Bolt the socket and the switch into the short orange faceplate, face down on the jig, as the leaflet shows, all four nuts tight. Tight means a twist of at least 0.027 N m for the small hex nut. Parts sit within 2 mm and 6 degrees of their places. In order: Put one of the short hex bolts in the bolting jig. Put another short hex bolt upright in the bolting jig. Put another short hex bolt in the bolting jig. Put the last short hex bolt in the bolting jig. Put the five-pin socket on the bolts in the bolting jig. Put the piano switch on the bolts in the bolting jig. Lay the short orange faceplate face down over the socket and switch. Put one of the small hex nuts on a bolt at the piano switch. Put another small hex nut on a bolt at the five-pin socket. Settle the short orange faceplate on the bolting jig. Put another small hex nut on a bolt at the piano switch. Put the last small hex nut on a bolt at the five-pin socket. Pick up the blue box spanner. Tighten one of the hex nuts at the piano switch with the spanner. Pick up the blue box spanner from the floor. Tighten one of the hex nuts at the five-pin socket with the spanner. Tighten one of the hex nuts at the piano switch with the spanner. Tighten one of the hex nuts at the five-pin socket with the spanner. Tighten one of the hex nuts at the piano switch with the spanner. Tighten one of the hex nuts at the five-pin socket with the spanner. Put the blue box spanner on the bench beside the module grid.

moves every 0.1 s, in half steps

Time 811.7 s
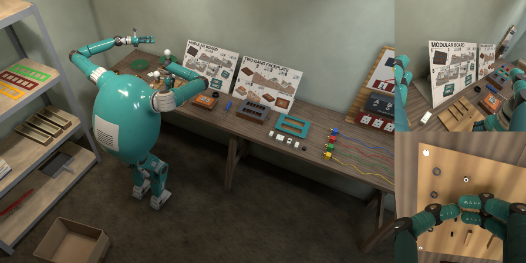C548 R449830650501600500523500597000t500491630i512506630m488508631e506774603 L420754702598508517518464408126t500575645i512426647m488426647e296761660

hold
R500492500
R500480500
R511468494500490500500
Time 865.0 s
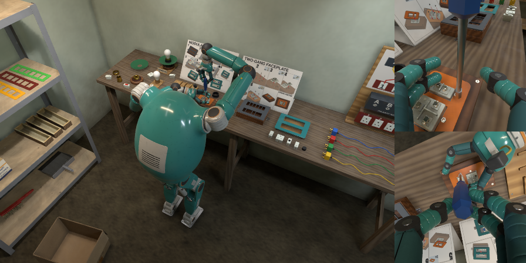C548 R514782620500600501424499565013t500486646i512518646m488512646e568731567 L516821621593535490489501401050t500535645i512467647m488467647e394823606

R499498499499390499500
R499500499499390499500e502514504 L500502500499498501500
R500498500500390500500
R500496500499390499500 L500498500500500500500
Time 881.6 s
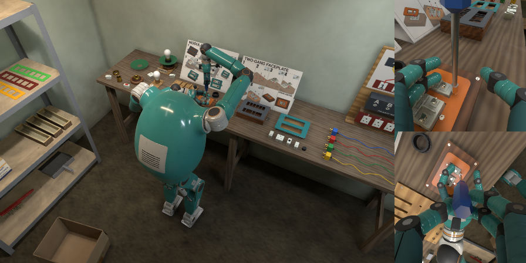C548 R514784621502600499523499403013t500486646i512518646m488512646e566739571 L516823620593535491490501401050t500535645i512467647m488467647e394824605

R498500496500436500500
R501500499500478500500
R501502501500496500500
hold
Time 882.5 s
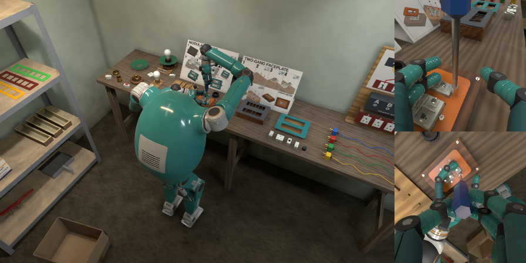C548 R514785620502600500541499409013t500486646i512518646m488512646e567739571 L516823620593535491490501401050t500535645i512467647m488467647e394824605

R501504501500546500500
R503504503499588501500
R504502504500608503500e501492499
R504502504501612501500
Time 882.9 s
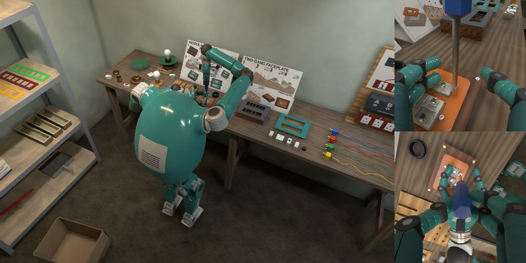C548 R514785621501600499489499401013t500486646i512518646m488512646e567738570 L516823620593535491490500401050t500535645i512467647m488467647e394824605

R506502503500612500500
R504502501499612501500e503486494
R506502500501612501500
R506502500501612501500
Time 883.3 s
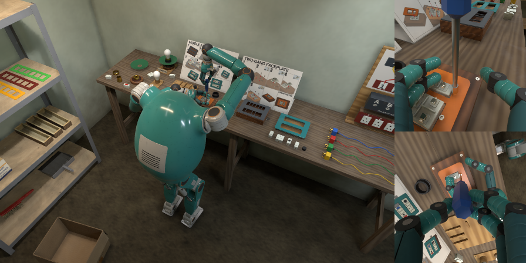C548 R515785621500600499418500443013t500486646i512518646m488512646e568736569 L516823620593535491490501401050t500535645i512467647m488467647e394824605

R506502497501612501500e505488491 Lm500500499
R504502496501612501500
R503502497500612503500e505484491
R503502497500610503500
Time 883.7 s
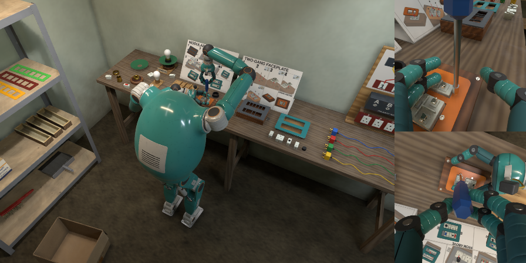C548 R516785621499600500403499523013t500486646i512518646m488512646e569733567 L516823620593535491490500401050t500535645i512467647m488467646e394824605

R503502494501612501500 Lm500500501
R500502494501612501500e501478490
R498502496500612503500
R498502496500612503500
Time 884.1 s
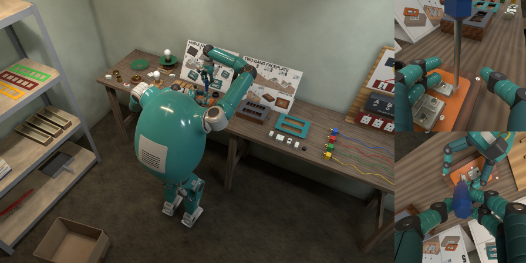C548 R516785620499600501452498588013t500486646i512518646m488512646e569729566 L516823620593535491490501401050t500535645i512467647m488467647e394824605

R498502496500612500500
R498502496500610500500e493478496
R494502497501610501500
R496500499501612501500e490476496 Lm500501500
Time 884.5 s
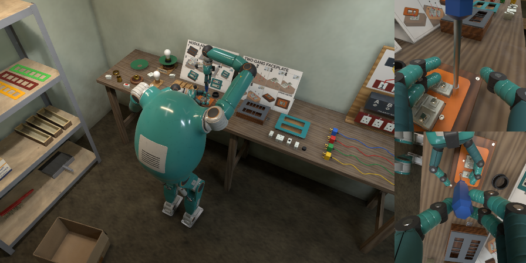C548 R515785619501600502532498595013t500486646i512518646m488512646e568725565 L516823620593535491490501401050t500535645i512467647m488467647e394824605

R496502499500612503500
R494502500501612501500e486476498
R494502503501612501500
R494502503501612501500e484474496
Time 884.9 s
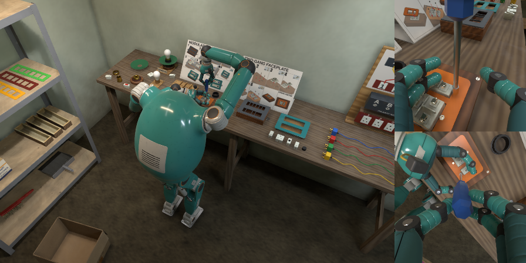C548 R514785619502600502592498539012t500486646i512518646m488512646e565720564 L516823620593535491490501401050t500535645i512467647m488467647e394824605

R497502503500612503500
R499502504500604500500
R500500503500564500500
R499502501500524500500
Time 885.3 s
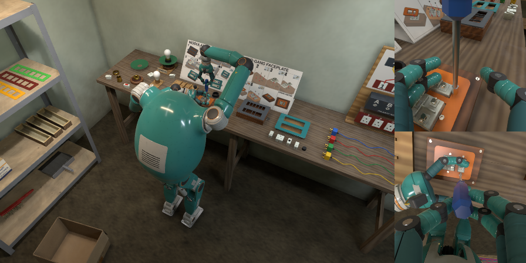C548 R514785619502600501596498471012t500486646i512518646m488512646e562716564 L516823620593535491490501401050t500535645i512467647m488467647e394824605

R500502500500504500500
hold
hold
R500498500
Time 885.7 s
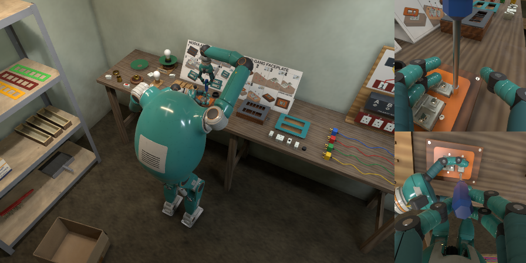C548 R514785619502600501595498469012t500486646i512518646m488512646e562716564 L516823620593535491490501401050t500535645i512467647m488467647e394824605

R500494500500492500500
R501494499500454500500e504502498
R503496497499412499500 Lm500500501
R504498496499392499500
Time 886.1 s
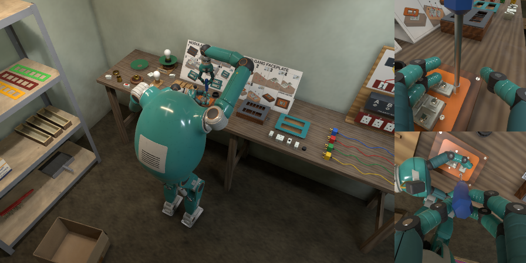C548 R514784619502600501600498502013t500486646i512518646m488512646e563717564 L516823620593535491490501401050t500535645i512467647m488467647e394824605

R504502498500388500500e517524502 Lm500499500
R506500500500388500500
R506498500499390499500
R506500500499388499500e511520503
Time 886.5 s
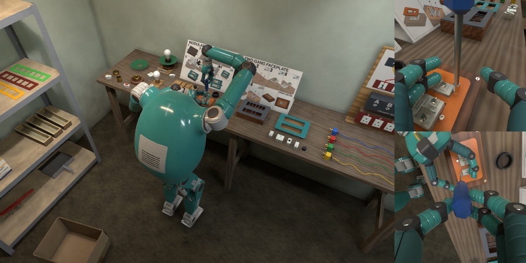C548 R515784619500600502557498582013t500486646i512518646m488512646e567722564 L516823620593535491490500401050t500535645i512467647m488467647e394824605

R504500501499388499500
R504500501499388499500
R503500506500388500500
R503500506499390499500e503518506
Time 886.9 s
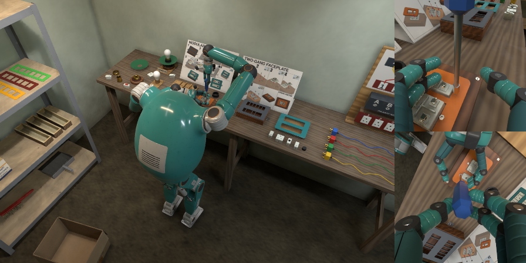C548 R516784619499600501487499599013t500486646i512518646m488512646e569728565 L516823620593535491490501401050t500535645i512467647m488467647e394824605

R502500504500390497500
R499500504500388497500
R500500506499388499500e499516507
R500500506499388499500
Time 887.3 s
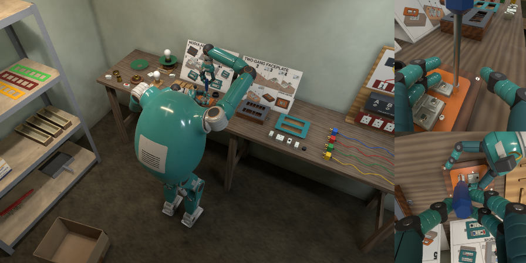C548 R516784620499600500412499548013t500486646i512518646m488512646e569731567 L516823620593535491490501401050t500535645i512467647m488467647e394824605

R499500504499388499500
R496500504499388499500e496514507
R496500504499388499500
R494500503499388499500
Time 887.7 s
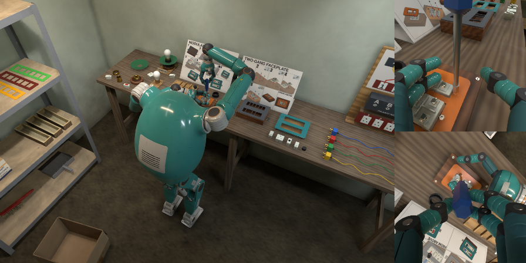C548 R515784621500600499406499466013t500486646i512518646m488512646e568735569 L516823620593535491490501401050t500535645i512467647m488467647e394824605

R496500502500388500500e494510506
R496500502500390500500
R494500500500390497500
R496502499500388497500
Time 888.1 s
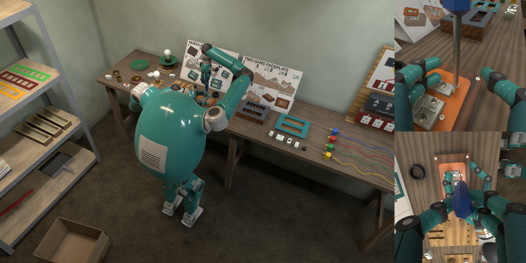C548 R514784621501600499462499408013t500486646i512518646m488512646e567738570 L516823620593535491490500401050t500535645i512467647m488467647e394824605

R494498497499388499500e497504503
R496500496499388499500
R498500496499396499500
R500500497500434500500
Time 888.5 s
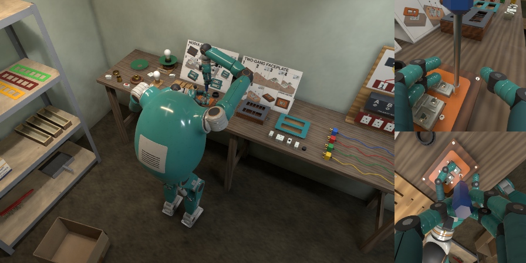C548 R514784620502600499532499405013t500486646i512518646m488512646e566740571 L516823620593535491490501401050t500535645i512467647m488467647e394824605

hold
hold
hold
R500504500500500500500
R501508501
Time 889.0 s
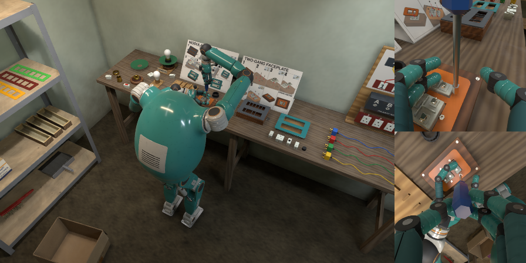C548 R514784620501600500541499409013t500486646i512518646m488512646e567740571 L516823620593535491490501401050t500535645i512467647m488467647e394824605

R501508501
R500506500500508500500
R501506501500546500500
R503504503500588500500e499490499
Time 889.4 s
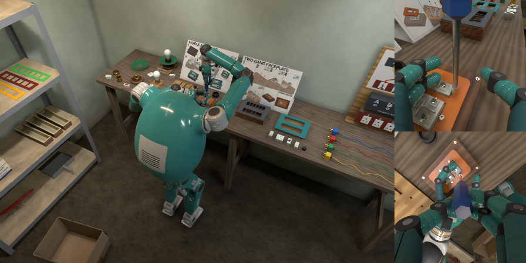C548 R514785620501600500528499404012t500486646i512518646m488512646e567740571 L516823620593535491490501401050t500535645i512467647m488467647e394824605

R504504504500608500500
R506504503499612501500 Lm500501500
R507504501500614503500e506490494
R507504501501614501500
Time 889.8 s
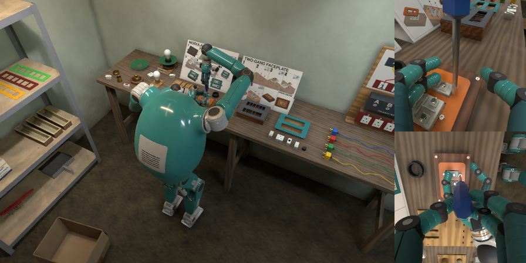C548 R515785621500600499449499414012t500486646i512518646m488512646e567738570 L516823620593535491490501401050t500535645i512467647m488467647e394824605

R506504497500614500500
R506504497500612500500e507488493
R506504497501612501500i500487495
R504504496500614503500
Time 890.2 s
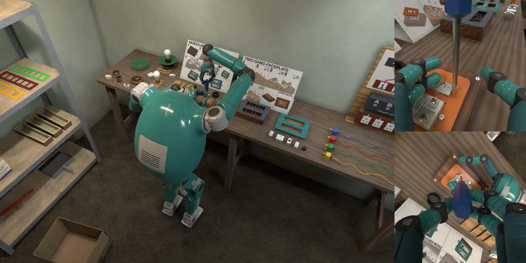C548 R516785621500600499402499480012t500486646i512518646m488512646e569735568 L516823620593535491490501401050t500535645i512467647m488467647e394824605

R501504496500614503500e505486491
R501504496500614500500
R500504494500612500500
R500504494500612503500e503480491
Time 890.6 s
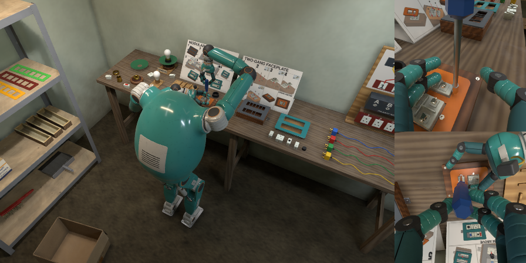C548 R516785620499600500420499560012t500486646i512518646m488512646e569732567 L516823620593535491490501401050t500535645i512467647m488467647e394824605

R500504494500612503500
R498504496501614501500
R497504497501614501500
R497504497500612503500e496476493
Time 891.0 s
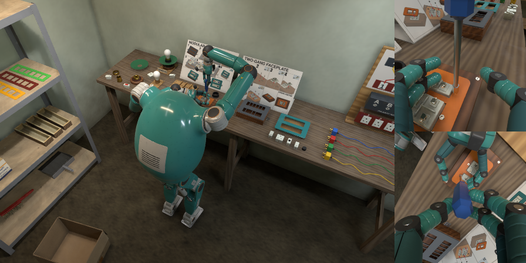C548 R516785619499600502491498600012t500486646i512518646m488512646e569728565 L516823620593535491490501401050t500535645i512467647m488467647e394824605

R497504497500612503500
R494504497500614500500
R494504500500614500500
R494504500500612503500e489478497
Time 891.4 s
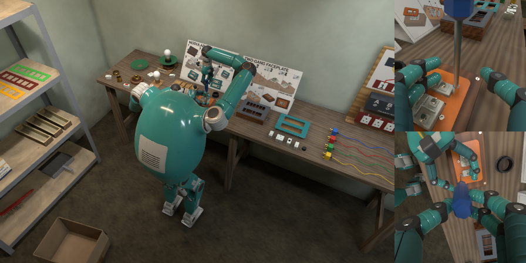C548 R515785619501600502568498573012t500486646i512518646m488512646e567723565 L516823620593535491490501401050t500535645i512467647m488467647e394824605

R496504502500612503500
R497504503500614500500
R496504504500614500500e483476498
R497504503501606501500
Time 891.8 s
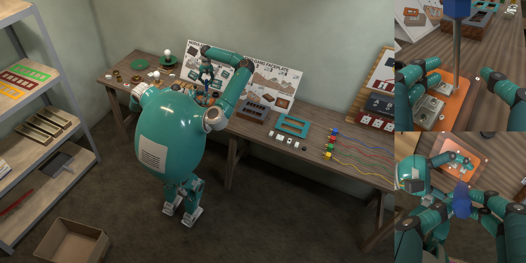C548 R514785619502600501600498498012t500486646i512518646m488512646e564718564 L516823620593535491490501401050t500535645i512467647m488467647e394824605

R500504503500566500500
R501504501500524500500
hold
hold
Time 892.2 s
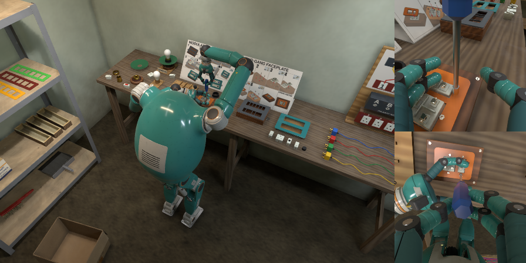C548 R514785619502600501595498469012t500486646i512518646m488512646e563717564 L516823620593535491490501401050t500535645i512467647m488467647e394824605

R500498500
R500496500500492500500
R500496497499454499500
R501498496499412499500e513512498
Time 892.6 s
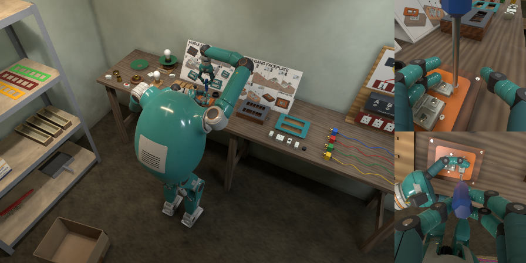C548 R514784619502600501599498483012t500486646i512518646m488512646e563717564 L516823620593535491490501401050t500535645i512467647m488467647e394824605

R504500496499392499500
R504500496499390499500
R504498498499390499500
R506500500499388499500e513520501
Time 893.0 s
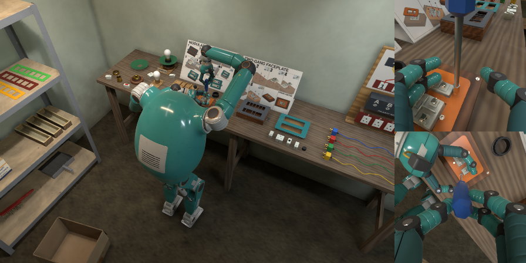C548 R515784618501600502580498560012t500486646i512518646m488512646e567722565 L516823620593535491490501401050t500535645i512467647m488467647e394824605

R506500500500388500500 Lm500500499
R506500500500388500500
R504502501499388499500e507522504
R504500504499390499500
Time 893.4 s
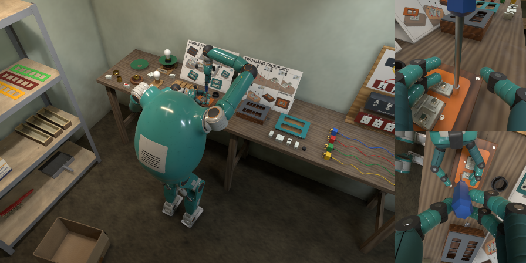C548 R516784618499600502508498600012t500486646i512518646m488512646e569727565 L516823620593535491490501401050t500535645i512467647m488467646e394824605

R503498506499390499500 Lm500499501
R502502504499388499500e502520507
R502500504501388499500
R502500504500388497500
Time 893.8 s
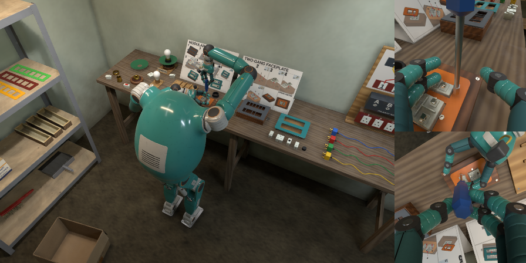C548 R516784619499600501431498573012t500486646i512518646m488512646e570731566 L516823620593535491490500401050t500535645i512467647m488467646e394824605

R500500506499388499500t500513494m500496499e495514509
R499500507499388499500
R497500506499388499500
R497502503499388499500e495512509
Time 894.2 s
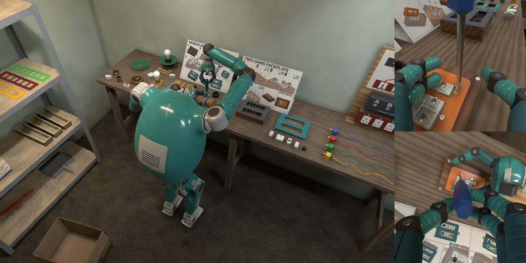C548 R516784621499600499400499497012t500486645i512519646m488512646e569735568 L516823620593535491490501401050t500535645i512467647m488467647e394824605

R496500504501390499500
R494500503501388499500
R494498500499388499500
R494500500499388499500e493506504
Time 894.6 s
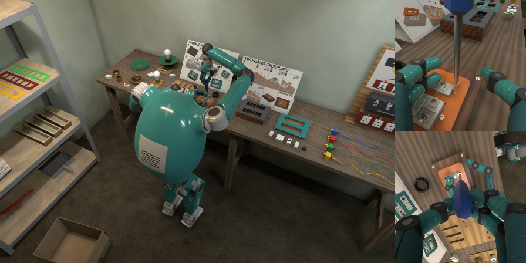C548 R515784621500600499435499424012t500486645i512519646m488512646e567738570 L516823620593535491490501401050t500535645i512467647m488467647e394824605

R494500500500388497500
R496500499500388497500
R496502496499390499500
R497500497499398499500e501506501
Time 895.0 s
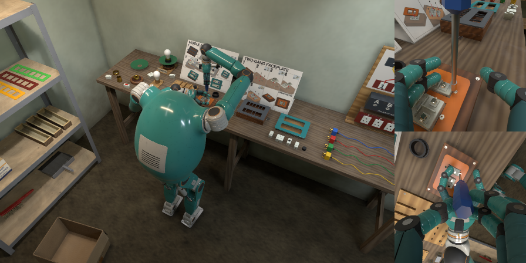C548 R514784621502600499513499401012t500486645i512519646m488512646e566740571 L516823620593535491490500401050t500535645i512467647m488467647e394824605

R499500499499434499500 Lm500501500
R499500499500476500500
hold
hold
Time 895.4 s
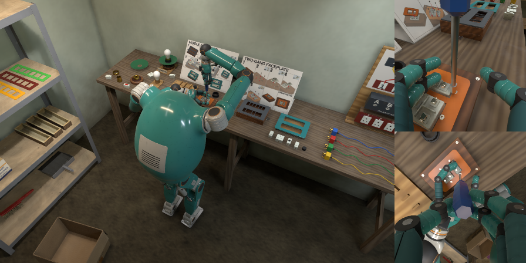C548 R514784620502600500542499409012t500486645i512519646m488512646e567740571 L516823620593535491490501401050t500535645i512467647m488467647e394824605

hold
R501498499499500501500
R503498497
R503500497500500503500
hold
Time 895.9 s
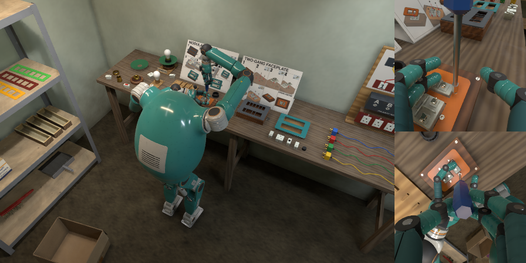C548 R514784620501600499542499409012t500486645i512519646m488512646e567740571 L516823620593535491490501401050t500535645i512467647m488467647e394824605

hold
Rt500512495m500494498
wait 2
R500502500
R500504500
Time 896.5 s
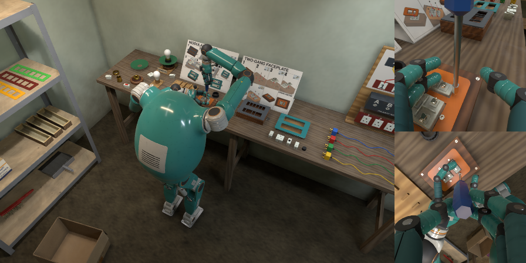C548 R514784620500600499542499409012t500486645i512519646m488512646e568741570 L516823620593535491490501401050t500535645i512467647m488467647e394824605

R500506500
R500504500500508500500
R500504503500546500500
R500502503500588500500
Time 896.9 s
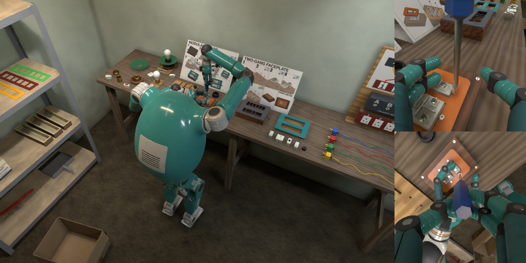C548 R514785620500600499535499406012t500486645i512519646m488512646e568741571 L516823620593535491490501401050t500535645i512467647m488467647e394824605

R500502503499608501500e500488497
R503502503500612503500
R504502504501612501500
R503502503501612501500e501488496
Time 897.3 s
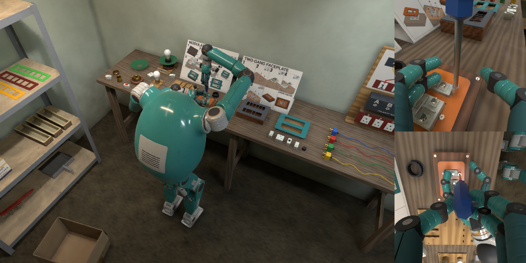C548 R514785621499600500449499414012t500486645i512519646m488512646e568739570 L516823620593535491490501401050t500535645i512467647m488467647e394824605

R504502501500612500500
R504502501499612501500
R504504501500612503500e506488494
R506502500501612501500
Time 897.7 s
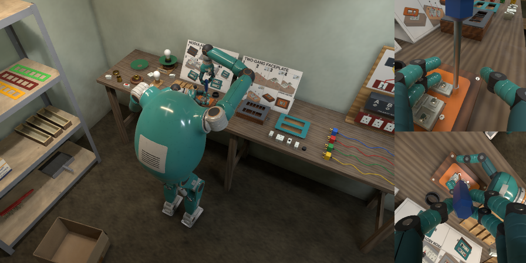C548 R515785621499600500402499481012t500486645i512519646m488512646e568736569 L516823620593535491490501401050t500535645i512467647m488467647e394824605

R504502498501610501500
R504502498501610501500e501482493
R503502497500612500500
R503502497499612501500
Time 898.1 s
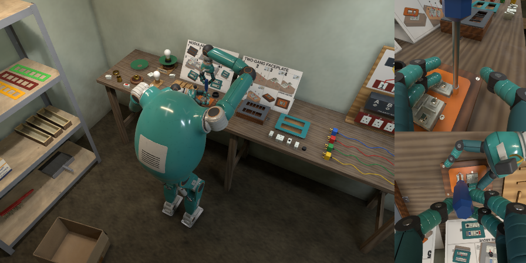C548 R516785621500600502420499560012t500486645i512519646m488512646e569732567 L516823620593535491490501401050t500535645i512467647m488467647e394824605

R500502497500612503500
R503502497501612501500e500482494
R500502497501612501500
R498502496501612501500e498480493
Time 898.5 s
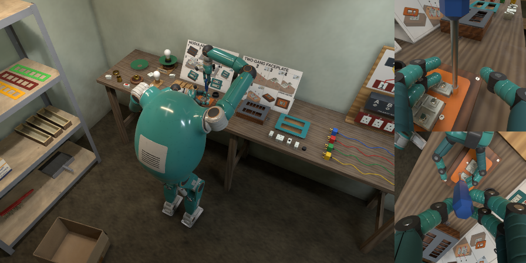C548 R516785620501600502492498600012t500486645i512519646m488512646e569729566 L516823620593535491490501401050t500535645i512467647m488467647e394824605

R498502496501610501500
R500502497500612500500e493480496
R499502499500612503500
R497502500500612503500e489478497
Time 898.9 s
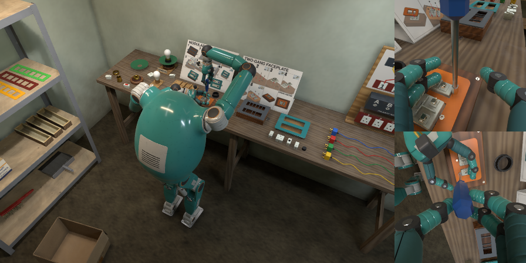C548 R515785619501600501569498573012t500486645i512519646m488512646e567725565 L516823620593535491490501401050t500535645i512467647m488467647e394824605

R497502500501612501500
R494502500500612500500
R496502499500612503500e486480500
R499502501501602501500
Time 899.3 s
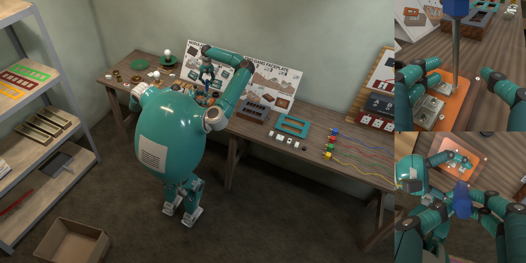C548 R515785619502600500600498497012t500486645i512519646m488512646e565720565 L516823620593535491490500401050t500535645i512467647m488467647e394824605

R499502501500564500500
R499502501500524500500
hold
hold
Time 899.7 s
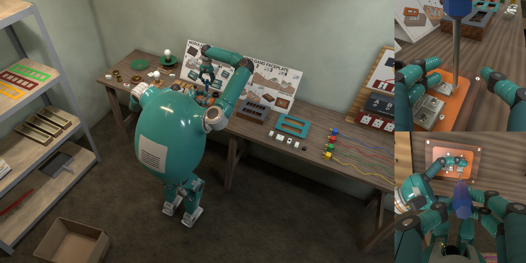C548 R514785619502600500595498468012t500486645i512519646m488512646e564719564 L516823620593535491490501401050t500535645i512467647m488467647e394824605

R500498500
R500494500500492500500
R501494499500452500500
R503496500499410499500e506512503
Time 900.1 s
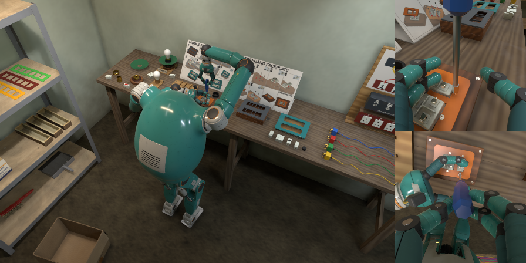C548 R515784619502600500599498483012t500486645i512519646m488512646e565719564 L516823620593535491490501401050t500535645i512467647m488467647e394824605

R503500500499392499500
R503500500499390499500
R504502501499388499500
R504498501500388500500e510516501
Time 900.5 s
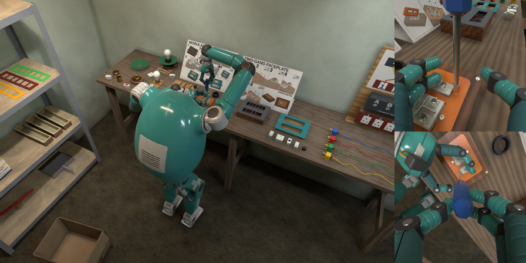C548 R515784619502600500585498552012t500486645i512519646m488512646e567724565 L516823620593535491490500401050t500535645i512467647m488467647e394824605

R503500503500390500500
R503500503500388497500
R503500503500388497500 Lm500499500
R500500503499388499500e504516504
